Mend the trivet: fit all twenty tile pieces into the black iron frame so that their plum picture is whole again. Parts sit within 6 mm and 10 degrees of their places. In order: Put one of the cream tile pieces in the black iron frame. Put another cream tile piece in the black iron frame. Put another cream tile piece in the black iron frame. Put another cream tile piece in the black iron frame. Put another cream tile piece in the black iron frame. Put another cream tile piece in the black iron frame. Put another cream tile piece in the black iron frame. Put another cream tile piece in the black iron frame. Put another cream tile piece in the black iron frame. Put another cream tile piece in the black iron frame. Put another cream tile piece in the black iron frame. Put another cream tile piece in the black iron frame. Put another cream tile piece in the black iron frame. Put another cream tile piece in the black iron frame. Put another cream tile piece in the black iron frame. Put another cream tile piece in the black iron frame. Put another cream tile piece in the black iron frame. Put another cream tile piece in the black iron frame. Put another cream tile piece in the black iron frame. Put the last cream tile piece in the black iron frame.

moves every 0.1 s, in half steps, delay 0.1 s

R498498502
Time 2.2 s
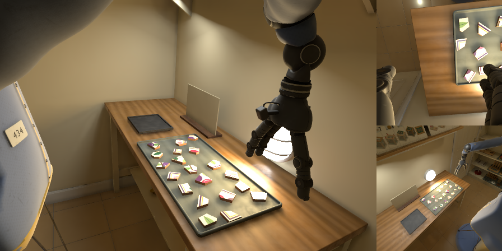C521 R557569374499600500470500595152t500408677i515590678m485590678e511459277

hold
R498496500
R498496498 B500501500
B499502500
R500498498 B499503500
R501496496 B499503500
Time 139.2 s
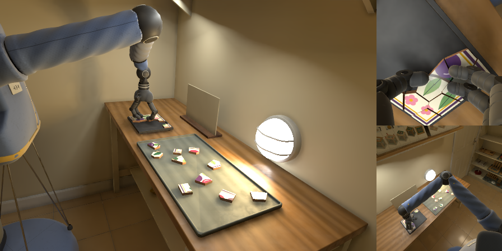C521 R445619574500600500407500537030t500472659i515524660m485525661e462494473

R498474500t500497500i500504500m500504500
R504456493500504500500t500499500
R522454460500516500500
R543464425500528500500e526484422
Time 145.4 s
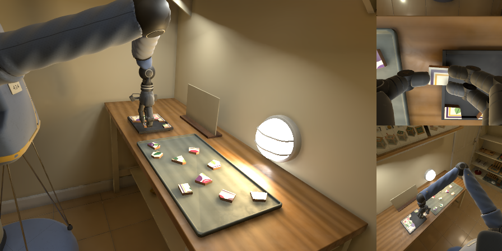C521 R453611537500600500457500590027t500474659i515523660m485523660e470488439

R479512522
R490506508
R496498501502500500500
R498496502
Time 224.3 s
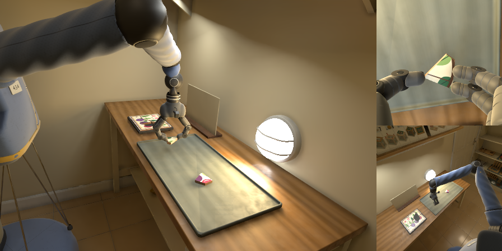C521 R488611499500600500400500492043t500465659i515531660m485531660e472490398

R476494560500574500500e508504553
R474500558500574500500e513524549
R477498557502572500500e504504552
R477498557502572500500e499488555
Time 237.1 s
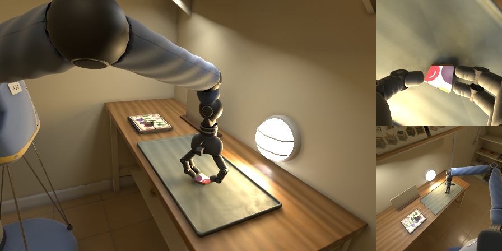C521 R523621435500600500412500547048t500464660i515535661m485535661e460499353

R498506502
hold
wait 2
Rt500505499i500495499m500495499
hold
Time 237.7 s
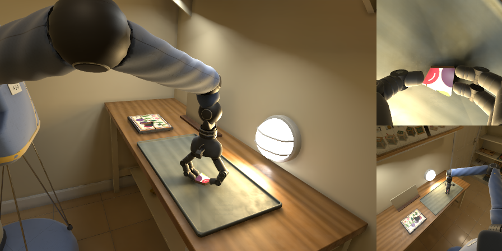C521 R523622435500600500412500547048t500464660i515535661m485535661e460499353

hold
Ri500499500m500499500
Rt500504498m500498499
Rt500506498i500498499m500497499
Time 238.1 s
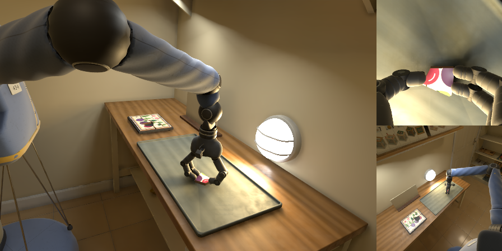C521 R523622435500600500412500547042t500467659i515531660m485532660e460499353

Ri500497499m500496499
Rt500506498
R498486502
R498466502e496484501
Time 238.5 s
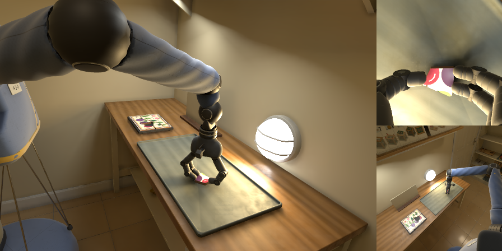C521 R523622435500600500412500547041t500468659i515531660m485532660e460499353

R488450520500502500500i500496499m500494498
R469446553500506500500
R450460586500508500500
R440478606500510500500e523486558
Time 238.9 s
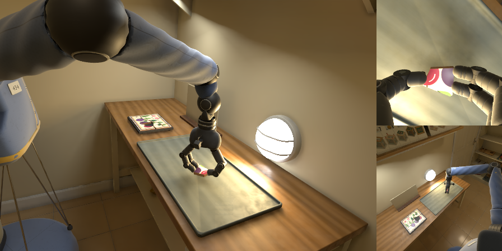C521 R520614440500600500413500549041t500468659i515531660m485532660e460495355

R435492613500512500500e527490569
R434496617500512500500e529496571
R432498615500512502500e530502575
R432496615502514502500e529502581
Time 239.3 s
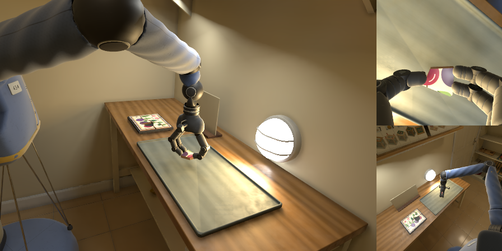C521 R505611466501600500418501557041t500468659i515531660m485532660e466491373

R432498615502514500500e526502583
R435496613502514500500e524504586
R434496615502514500500e522508592
R432498615502514500500e519508598
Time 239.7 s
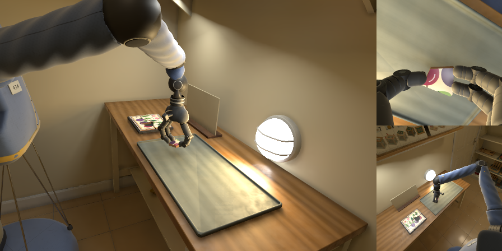C521 R491611491501600500424501565041t500468659i515531660m485532660e471491393

R434498615502514500500e515506599
R434496617502514500500e512508602
R433496613502514500500e508508605
R432496615502514500500e493480615
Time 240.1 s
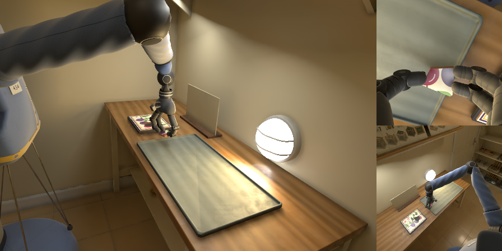C521 R479611512501600500431501572041t500468659i515531660m485532660e473491410

R434498615502514500500e484474619
R434496615502512500500e485492615
R435500610502510500500e487508606
R441502600502508500500
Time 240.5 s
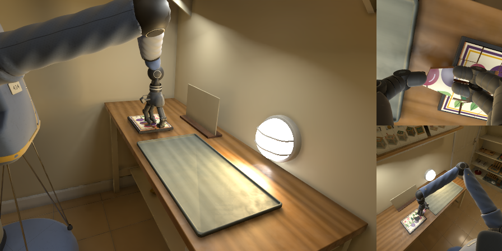C521 R465611537500600499438501579041t500468659i515531660m485532660e471487435

R453508580502506500500
R469514555502504500500
R482514529
R492506511500502500500
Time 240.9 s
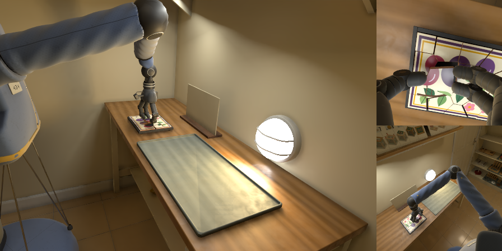C521 R455613554500600500443500582041t500468659i515531660m485532660e468490453

hold
hold
hold
R496502501500506500500
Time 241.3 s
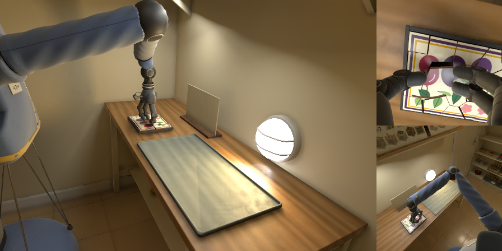C521 R454614555500600500443500582041t500468659i515531660m485532660e468491454

R495506503500512500500
R496508501
R498506502500504498500
R498506502
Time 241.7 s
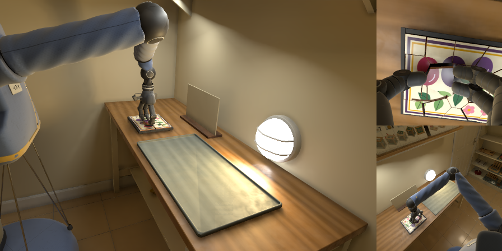C521 R454616556500600500448500586041t500468659i515531660m485532660e469493455

R498508502
R498510500
R498510500
hold
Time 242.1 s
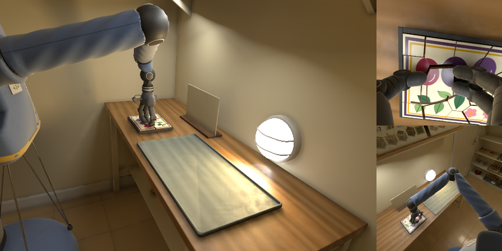C521 R454618556500600500448500586041t500468659i515531660m485532660e469494455

R498502502
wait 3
Rt500503499i500499500m500497499
R498496500t500499500i500499500m500499500
Rt500498500i500502500m500502500
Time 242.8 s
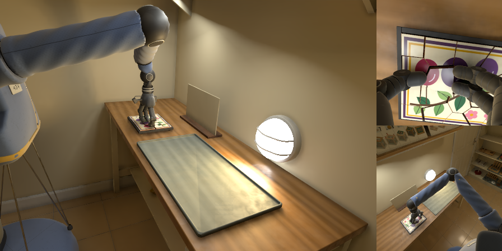C521 R454619556500600500448500586041t500468659i515531660m485532660e469495455

R498492502t500497500i500503500m500503501
R498474502t500496501i500504501e496486497
R498454502m500502500e491468494
R498446502t500498500
